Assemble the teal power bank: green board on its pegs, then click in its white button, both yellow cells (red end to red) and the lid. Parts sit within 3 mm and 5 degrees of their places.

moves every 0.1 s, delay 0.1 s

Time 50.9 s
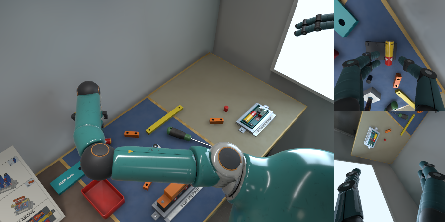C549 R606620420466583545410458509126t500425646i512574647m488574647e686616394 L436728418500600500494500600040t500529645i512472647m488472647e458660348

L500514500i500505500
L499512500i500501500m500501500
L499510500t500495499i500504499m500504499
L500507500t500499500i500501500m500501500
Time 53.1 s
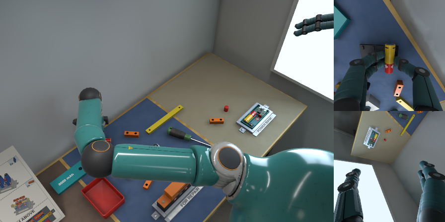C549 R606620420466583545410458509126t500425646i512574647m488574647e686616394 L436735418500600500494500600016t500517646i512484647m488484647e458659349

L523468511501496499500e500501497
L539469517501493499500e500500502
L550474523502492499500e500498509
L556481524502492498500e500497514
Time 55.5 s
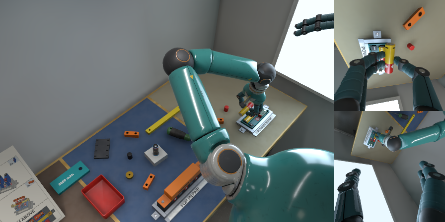C549 R606620420466583545410458509126t500425646i512574647m488574647e686616394 L583719446499597523430483570016t500517646i512484647m488484647e509643422

L525519499501497499500e528508511
L510518499
L502510499
L500503500
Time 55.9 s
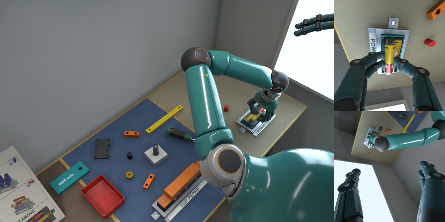C549 R606620420466583545410458509126t500425646i512574647m488574647e686617394 L593727445499597523427483567016t500517646i512484647m488484647e523646428

hold
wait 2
L500501499
L500503499499500499500
L500505499
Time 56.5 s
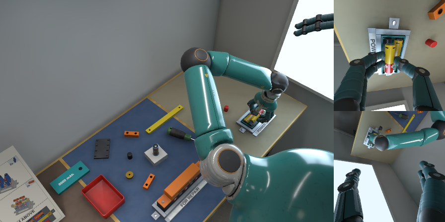C549 R606620420466583545410458509126t500425646i512574647m488574647e685616394 L593728445499597523428483567016t500517646i512484647m488484647e522647428

L500505500
L500505500
L500503500
L499502499499500501500
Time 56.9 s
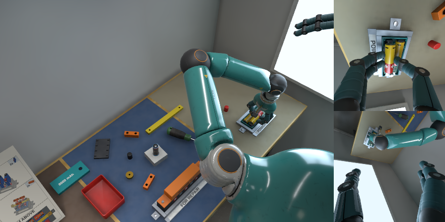C549 R606620420466583545410458509126t500425646i512574647m488574647e685616394 L593730445500597523427484567016t500517646i512484647m488484647e522648429

L498501498
L499502499497500503500
L500502500494500505500
L502502501493500507500
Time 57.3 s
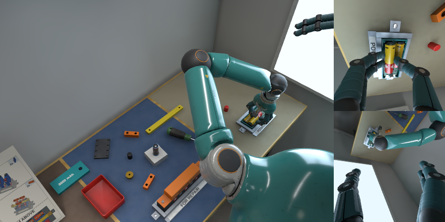C549 R606620420466583545410458509126t500425646i512574647m488574647e686616394 L592731445497598519428484568016t500517646i512484647m488484647e523649429

L502502502493500507500
L502502501
L501500500499500501500
L500500500
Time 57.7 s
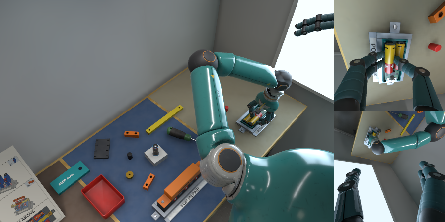C549 R606620420466583545410458509126t500425646i512574647m488574647e685616394 L593732445489599512429484569016t500517646i512484647m488484647e529650430

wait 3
Lt500493497i500505498m500505498
Lt500498499i500502499m500502499
Lt500501500i500499500m500499500
Lt500502500i500498500m500498500
Lt500502500i500498500m500498500
Lt500502500
